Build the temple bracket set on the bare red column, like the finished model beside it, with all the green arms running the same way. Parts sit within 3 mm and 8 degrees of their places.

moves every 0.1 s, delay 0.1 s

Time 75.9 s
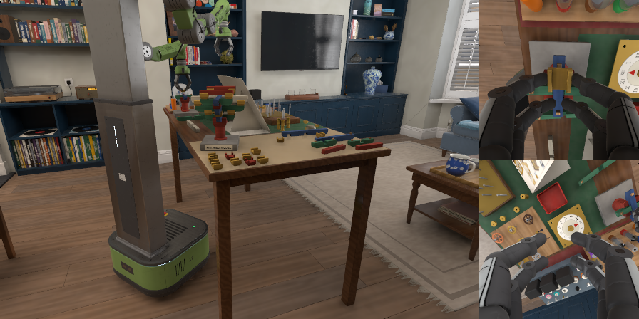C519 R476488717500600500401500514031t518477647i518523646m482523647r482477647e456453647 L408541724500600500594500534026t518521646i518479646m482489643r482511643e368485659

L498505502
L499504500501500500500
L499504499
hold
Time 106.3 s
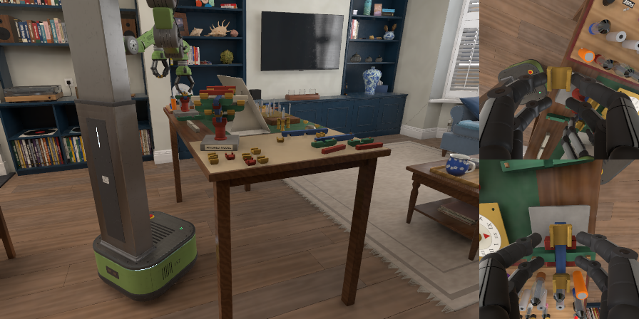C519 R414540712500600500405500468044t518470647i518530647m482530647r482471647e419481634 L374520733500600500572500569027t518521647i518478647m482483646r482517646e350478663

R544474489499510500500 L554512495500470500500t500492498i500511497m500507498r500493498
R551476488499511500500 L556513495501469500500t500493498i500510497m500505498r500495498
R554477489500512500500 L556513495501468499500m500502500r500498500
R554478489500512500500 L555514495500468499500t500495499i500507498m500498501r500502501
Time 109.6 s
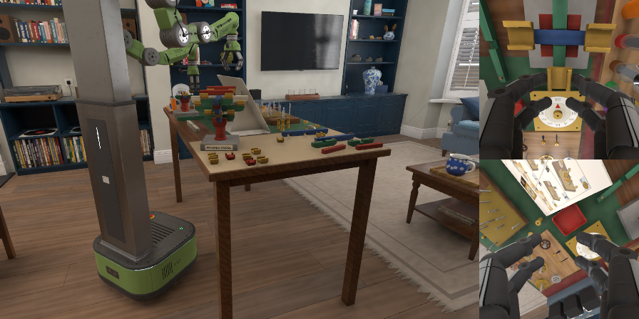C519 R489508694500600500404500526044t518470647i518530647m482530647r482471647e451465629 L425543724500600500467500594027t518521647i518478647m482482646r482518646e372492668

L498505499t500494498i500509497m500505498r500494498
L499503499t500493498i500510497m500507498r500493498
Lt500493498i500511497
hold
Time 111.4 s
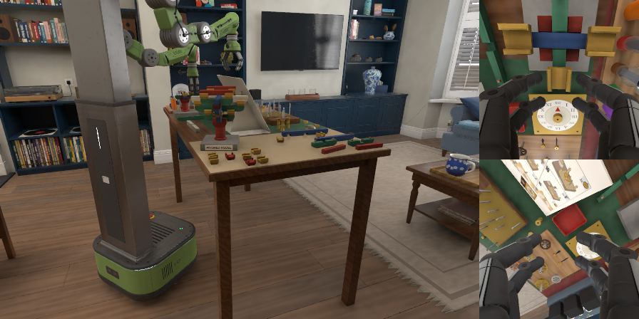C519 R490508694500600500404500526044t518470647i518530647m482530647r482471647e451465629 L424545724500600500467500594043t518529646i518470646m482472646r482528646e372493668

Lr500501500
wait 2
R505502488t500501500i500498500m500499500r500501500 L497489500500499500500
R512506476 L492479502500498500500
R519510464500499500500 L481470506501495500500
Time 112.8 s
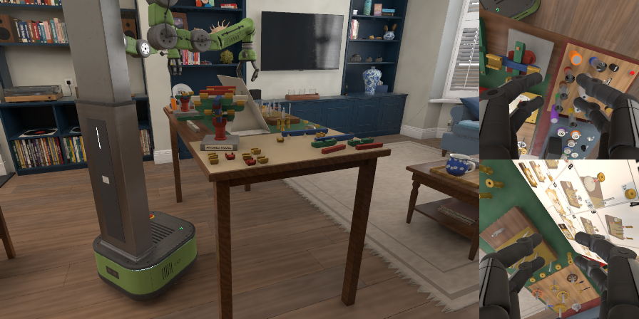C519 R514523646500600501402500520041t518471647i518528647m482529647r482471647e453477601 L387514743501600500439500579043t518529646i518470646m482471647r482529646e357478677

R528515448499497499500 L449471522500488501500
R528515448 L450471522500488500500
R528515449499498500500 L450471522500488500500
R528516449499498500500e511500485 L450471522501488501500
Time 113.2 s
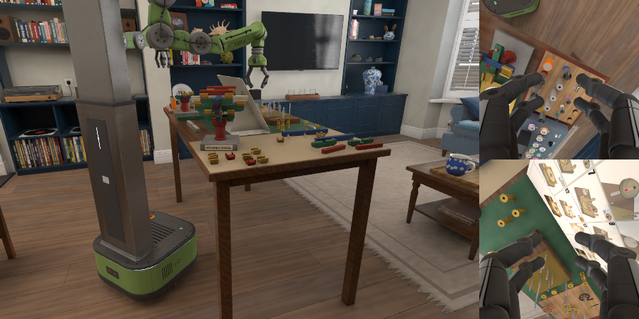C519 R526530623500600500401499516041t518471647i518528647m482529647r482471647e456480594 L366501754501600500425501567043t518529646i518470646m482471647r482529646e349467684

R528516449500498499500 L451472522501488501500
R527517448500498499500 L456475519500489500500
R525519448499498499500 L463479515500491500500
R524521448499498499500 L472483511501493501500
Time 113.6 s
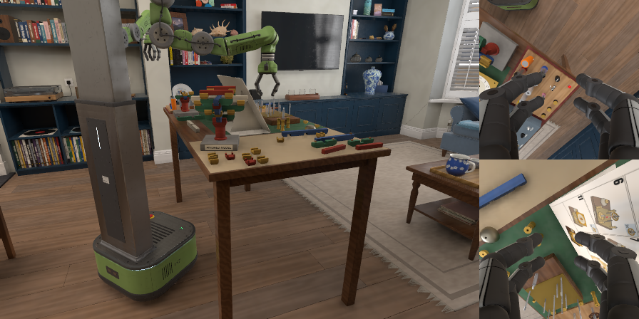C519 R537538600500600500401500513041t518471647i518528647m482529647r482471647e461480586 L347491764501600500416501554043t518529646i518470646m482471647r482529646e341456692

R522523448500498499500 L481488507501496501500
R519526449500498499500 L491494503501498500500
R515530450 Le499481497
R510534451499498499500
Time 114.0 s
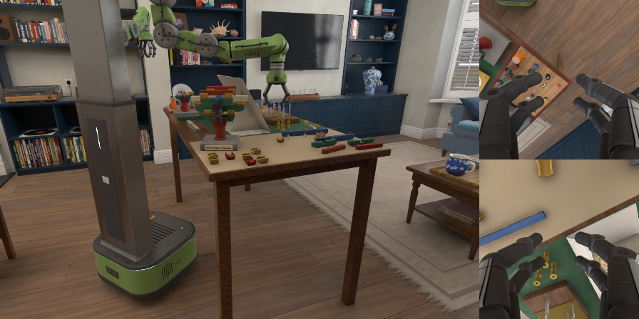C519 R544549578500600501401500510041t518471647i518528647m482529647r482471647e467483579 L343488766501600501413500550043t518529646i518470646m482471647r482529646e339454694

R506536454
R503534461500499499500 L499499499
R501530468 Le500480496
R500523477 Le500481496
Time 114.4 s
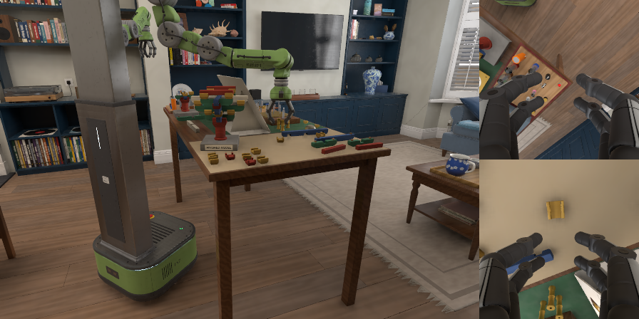C519 R546564561500600501400500508041t518471647i518528647m482529647r482471647e471486572 L343488766500600501413500550043t518529646i518470646m482471647r482529646e339454694

R499515485499499499500
R499507493
hold
hold
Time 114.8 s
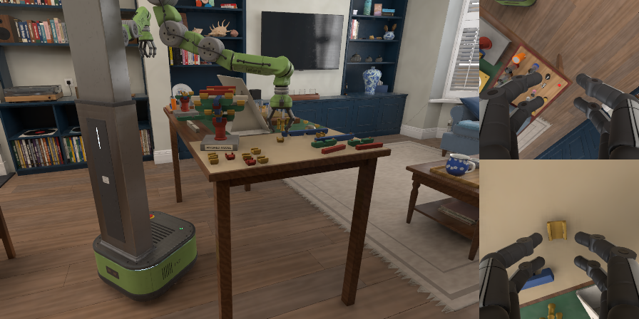C519 R545568557500600500400500507041t518471647i518528647m482529647r482471647e472486570 L343488766500600501413500550043t518529646i518470646m482471647r482529646e339454694

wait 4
Le500481496
Le500481496
Le500481496
hold
hold
R500507500500498500500e503506500
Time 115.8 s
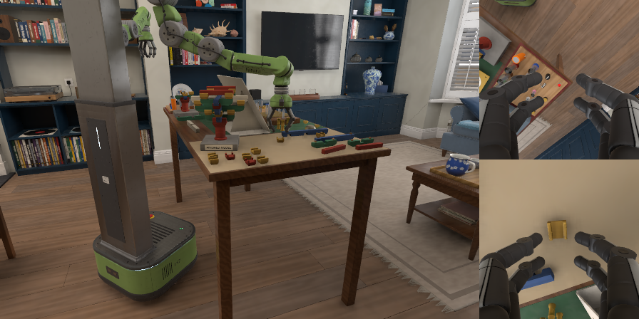C519 R545568557500600500400500507041t518471647i518528647m482529647r482471647e472487570 L343488766500600501413500550043t518529646i518470646m482471647r482529646e339454694

R500515500500496500500
R500517500500496501500
R500514500500497500500
R499512500
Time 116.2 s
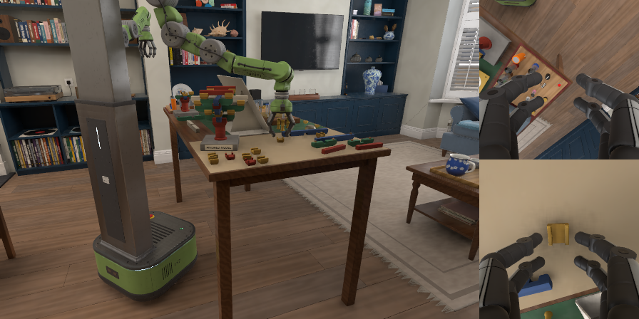C519 R546575557499600500400499502041t518471647i518528647m482529647r482471647e474488570 L343488766500600501413500550043t518529646i518470646m482471647r482529646e339454694

R499509499
R499504499
hold
hold
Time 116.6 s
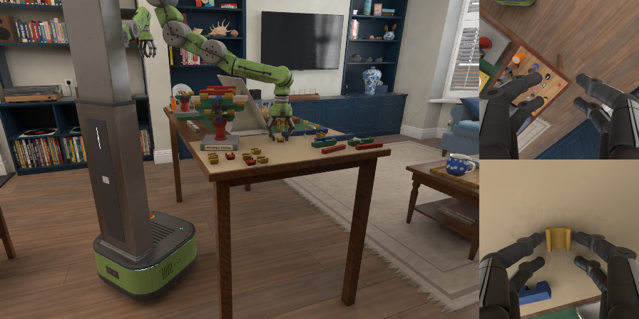C519 R546578557500600500400500502041t518471647i518528647m482529647r482471647e474489570 L343488766500600501413500550043t518529646i518470646m482471647r482529646e339454694

Rt500504500i500496500m500497500r500503500
Rt500506500i500494500m500495500r500505500
Rm500495500r500505500
Rt500506500i500494500m500495500r500505500
Rm500495500r500505500
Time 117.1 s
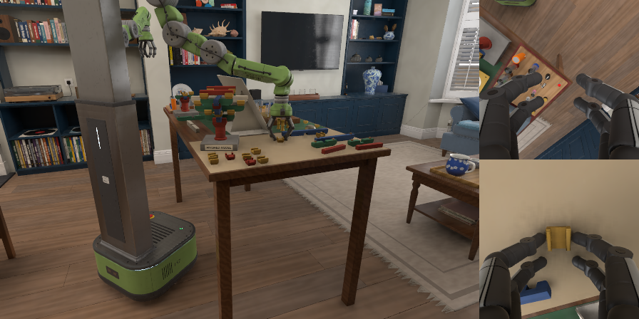C519 R546578557500600500400500502030t518477647i518523647m482524647r482476647e474489570 L343488766500600501413500550043t518529646i518470646m482471647r482529646e339454694

Rt500503499i500495499m500496499r500504499
Rt500506498i500490497m500492498r500508498
Rt500507497i500489496m500492497r500508497
Rt500508497i500488496m500492497r500508497
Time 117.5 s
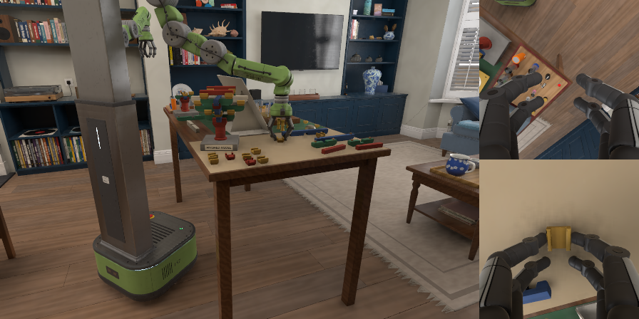C519 R546578557500600500400500502026t518479647i518521647m482518646r482482645e474489570 L343488766500600501413500550043t518529646i518470646m482471647r482529646e339454694

Rt500509497m500494498
Rr500503500
Rt500508498m500499500
hold
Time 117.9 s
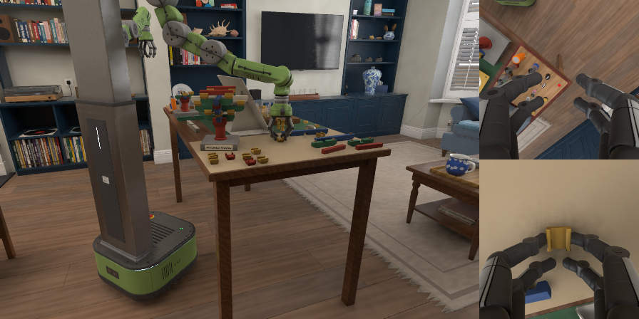C519 R546578557500600500400500502025t518479646i518521647m482511643r482488643e474489570 L343488766500600501413500550043t518529646i518470646m482471647r482529646e339454694

R499498500t500507498i500490497m500502501r500498500
R499489502500499500500t500506499i500492498m500503502r500497501
R500478505500497500500t500505499i500494499m500505502r500495502
R500466513500494500500t500504499i500495499r500495502
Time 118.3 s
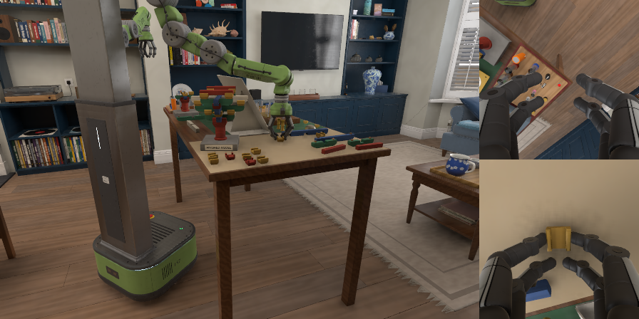C519 R546575558500600500400500501026t518479647i518521647m482513645r482487644e473489571 L343488766500600501413500550043t518529646i518470646m482471647r482529646e339454694

R499457523500491500500i500495499m500504501r500496501
R496453532500489500500t500503499i500496499m500504501r500496501
R493453538501487501500t500502499
R489457542501486501500
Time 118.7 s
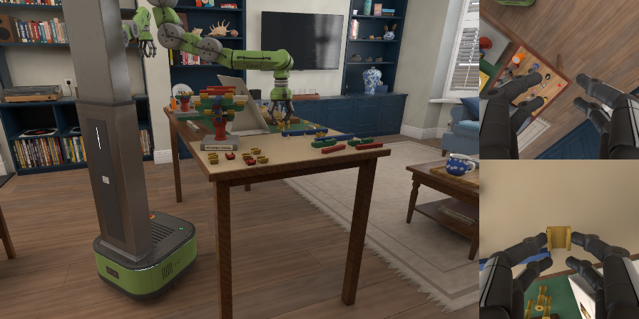C519 R546557569501600500401501487027t518479647i518522647m482518646r482482646e468485576 L343488766500600501413500550043t518529646i518470646m482471647r482529646e339454694

R486462546500487501500r500499500
R480468549500487501500t500505499i500493498m500498499r500502499
R476472550501487501500t500507498i500491497m500495498r500505498
R473476551501487501500i500490497r500506498
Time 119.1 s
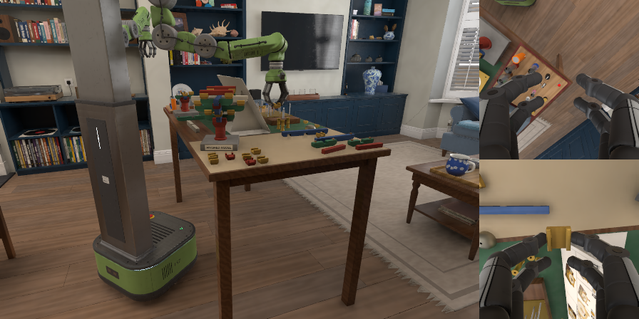C519 R540541589501600500405500468027t518479647i518521647m482518646r482482646e462482584 L343488766500600501413500550043t518529646i518470646m482471647r482529646e339454694

R471478552500487501500r500504499
R470480551500487501500t500506498i500491497m500499500r500501500
R469480550501487501500t500505499i500492498m500501501r500499501
R468480549501487501500t500504499i500493498m500502501r500497501
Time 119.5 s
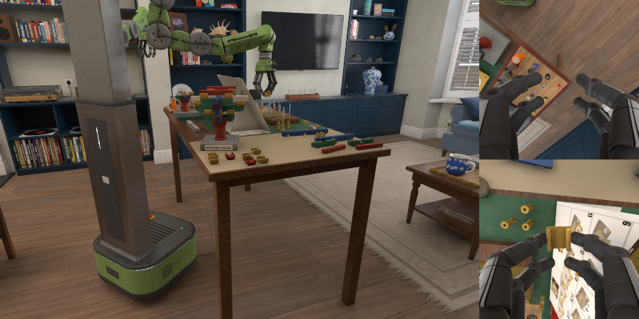C519 R530533609501600499412500453026t518479647i518521647m482514644r482486645e456480589 L343488766500600501413500550043t518529646i518470646m482471647r482529646e339454694

R467480549501487501500i500494499m500503501
R467480548500486501500t500504499i500495499m500503501r500497501
R467479547500486501500t500503499i500496499m500503501r500497501e493495517
R466479547501486501500
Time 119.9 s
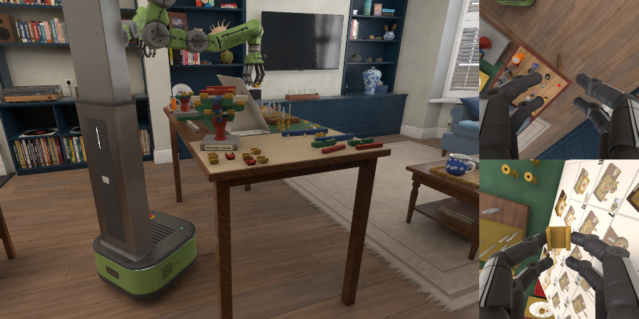C519 R516523633500600499425500434027t518479647i518521647m482517646r482483646e450476597 L343488766500600501413500550043t518529646i518470646m482471647r482529646e339454694

R466478547501487500500t500502499i500496499m500502500r500498500
R466477546500487500500e496491521
R465478545500486501500t500503499i500495499m500500499
R464479545501487501500t500506498i500492497m500496499r500504499
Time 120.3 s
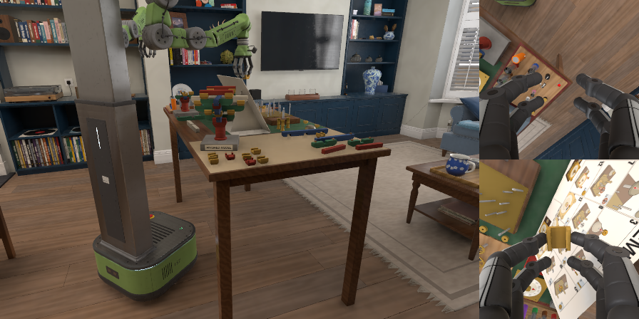C519 R502514655501600499440500420027t518478647i518521647m482519646r482481646e447472605 L343488766500600501413500550043t518529646i518470646m482471647r482529646e339454694

R463479544501487501500t500508498i500488496m500493498r500507498
R461482542501487500500t500509497m500493498r500508497
R457485540501487500500r500505498
R454490536501486501500t500507498i500490497m500499500r500501500
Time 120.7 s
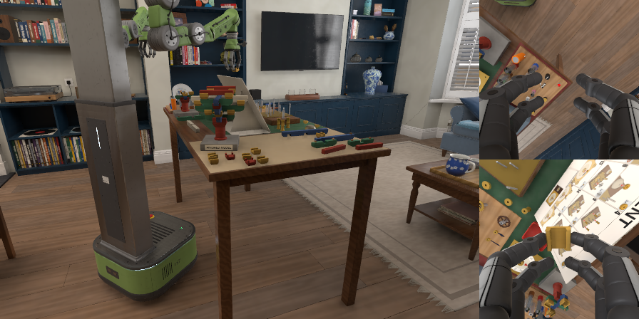C519 R488506672500600500454500411026t518479647i518521647m482514644r482486644e445467612 L343488766500600501413500550043t518529646i518470646m482471647r482529646e339454694

R451495532501486501500t500506498i500492497m500502501r500497501
R448502527501487500500t500505499i500493498m500504502
R446508523501487500500t500504499i500494498m500504501r500496501
R444513518500487501500r500496501
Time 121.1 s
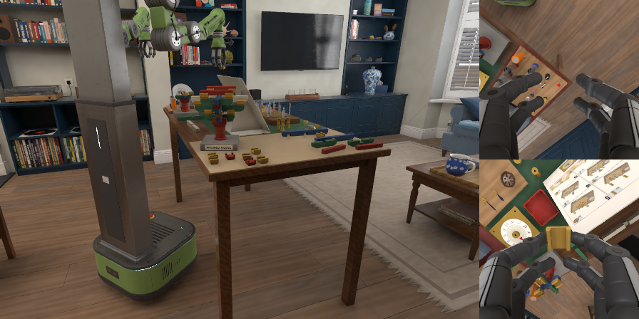C519 R465505690501600500476500403026t518479647i518521647m482514645r482486644e436467621 L342488767500600501413500550043t518529646i518470646m482471647r482529646e339454694

R444517514500487501500i500495499m500502501
R444520512501488501500i500494498m500501500r500499500e479511504
R445521511501489501500t500506498i500492498m500499500r500502500
R445522510501489501500m500498499
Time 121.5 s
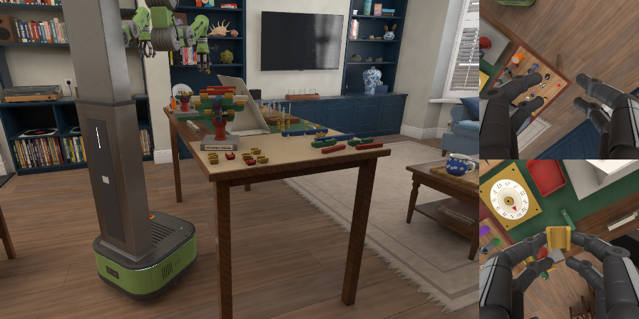C519 R440513698500600500495500400026t518479647i518521647m482517645r482483645e427471624 L342488767500600501413500550043t518529646i518470646m482471647r482529646e339453694

R445524509501488500500m500498499
R445525509501488500500
R446525510501488501500
R447525511501489501500m500500501
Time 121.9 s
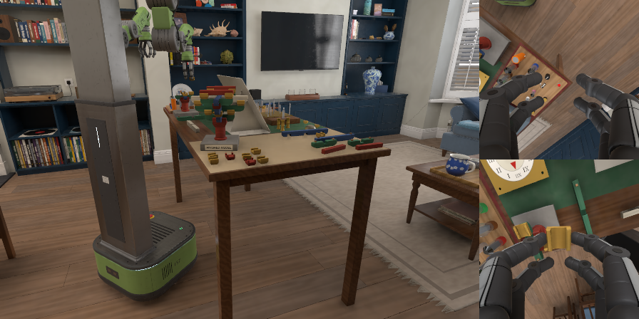C519 R416524704501600500512500401026t518479647i518521647m482515645r482485645e418477628 L342488766500600501413500550043t518529646i518470646m482471647r482529646e339454694

R449526510501489501500t500505499m500501501r500499500
R455524509501490501500i500493498
R462521507501492501500t500504499m500501500
R472516505501494500500i500494498m500502500r500498500
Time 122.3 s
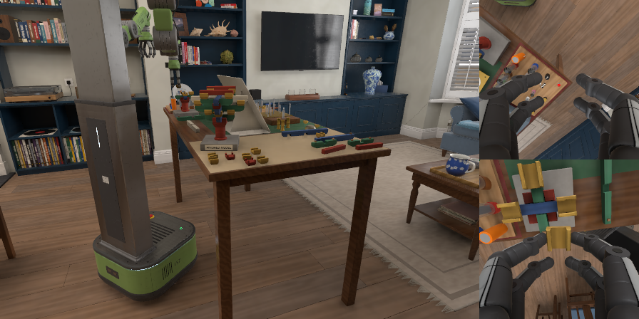C519 R395535709500600500528499404026t518479647i518521647m482515645r482484645e410479634 L342488767500600501413500550043t518529646i518470646m482471647r482529646e339454694

R482510503501496500500t500503499i500495499r500497501
R492505501501498501500i500496499m500503501
Rt500504499i500495499m500501501r500499501
Rt500505498i500493498m500499499r500502499
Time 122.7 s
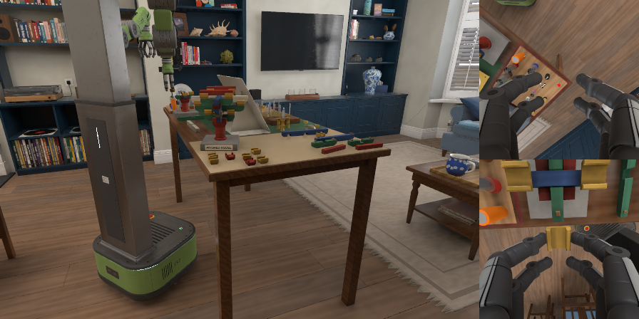C519 R388539711500600500533500406027t518479647i518521647m482518646r482482646e407479636 L342488767500600501413500550043t518529646i518470646m482471647r482529646e339453694

hold
Rm500498499r500502499
Rt500506499i500491498m500498500r500502500
R501499498t500507498i500489496m500496499r500504499
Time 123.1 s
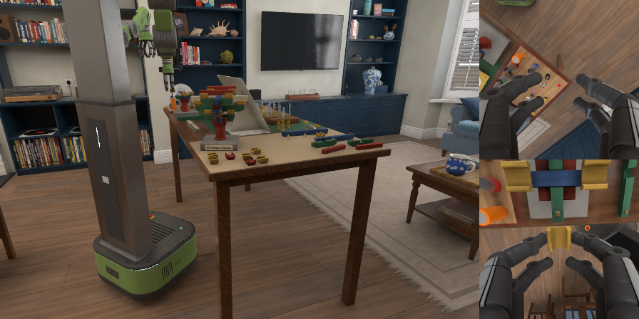C519 R388539711500600500533500405026t518479647i518521647m482516645r482484645e407480636 L342488766500600501413500550043t518529646i518470646m482471647r482529646e339453694

Rt500508498i500488496m500495499r500504499
Rt500507498i500490497m500498499r500502499
R501499498t500505498i500493498m500502500r500498500
Ri500494498m500504501r500496501
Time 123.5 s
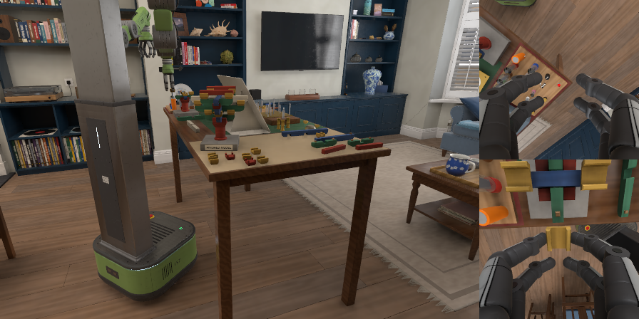C519 R388539711500600500533500405026t518479647i518521647m482512644r482487644e407480635 L342488767500600501413500550043t518529646i518470646m482471647r482529646e339453694

Rt500503499i500495499m500505502r500495502
R504501499t500504499r500497501
R510504502t500506498i500491497m500498499r500502499
R513506504t500507498i500490497
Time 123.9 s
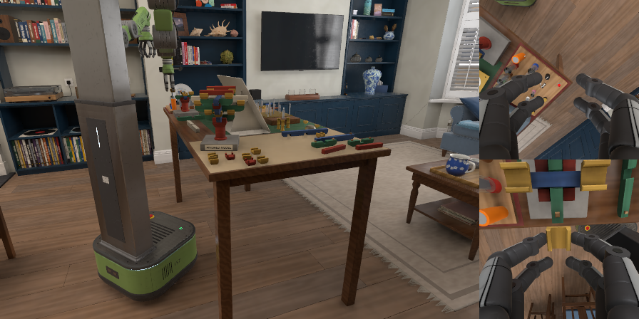C519 R390540711500600500533500405027t518479647i518521647m482517646r482483645e408480636 L342488766500600501413500550043t518529646i518470646m482471647r482529646e339453694

R512506504m500497499r500503499
R509506502500499500500m500498500
R506505501r500501500
R503505499500500500500
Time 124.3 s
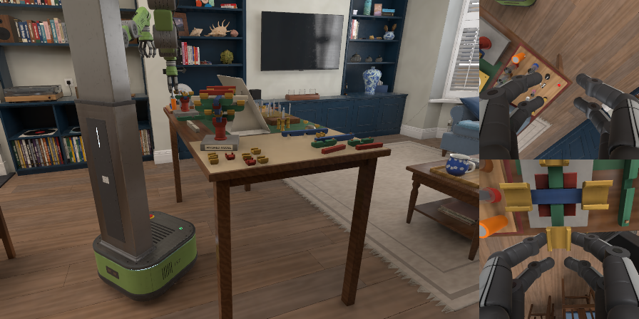C519 R394543713500600500533500406026t518479647i518521647m482514644r482486644e410480637 L342488767500600501413500550043t518529646i518470646m482471647r482529646e339453694

R501504498t500506498i500492497m500501500r500499500
R501503498t500505499i500492498r500498501
Ri500493498m500503501
hold
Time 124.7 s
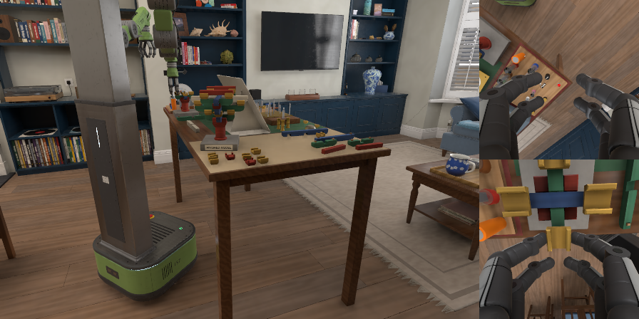C519 R395544713500600500533500406026t518479647i518521647m482514645r482485645e410481637 L342488766500600501413500550043t518529646i518470646m482471647r482529646e339453694

hold
Rt500502499i500497499m500500499
Rt500500499i500499500m500499499
Rt500499500i500501500m500500499r500499500
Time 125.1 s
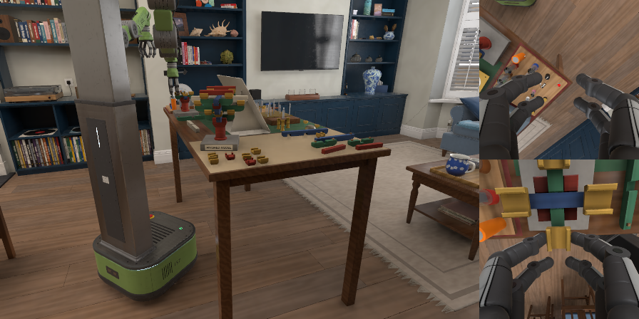C519 R395545713500600500533500406027t518478647i518521647m482515645r482484645e410481637 L342488767500600501413500550043t518529646i518470646m482471647r482529646e339453694

Rt500498500i500502500m500501500r500498500
Rt500498500i500503500m500503500r500497500
Rt500497500i500503500m500503501r500497500
Rt500493500i500507500m500511501r500490501
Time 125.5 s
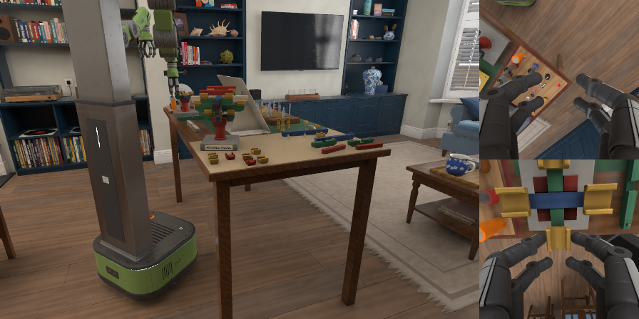C519 R395545713500600500533500406032t518476647i518524647m482517645r482482645e410481637 L342488766500600501413500550043t518529646i518470646m482471647r482529646e339453694

Rt500494500m500511502r500490501
Ri500504500m500510501r500491501
Rt500499500
hold
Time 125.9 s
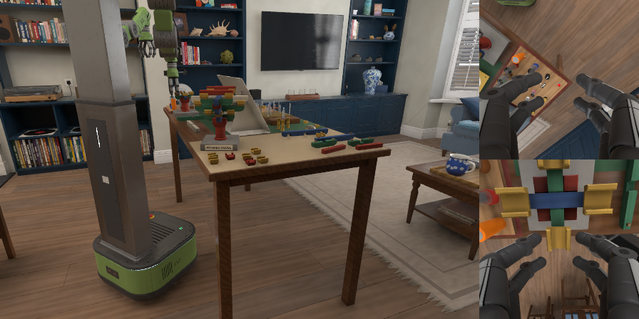C519 R395544713500600500533500406043t518470647i518529647m482528646r482472646e410481637 L342488766500600501413500550043t518529646i518470646m482471647r482529646e339453694

hold
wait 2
R502489497
R505480494
R513476486
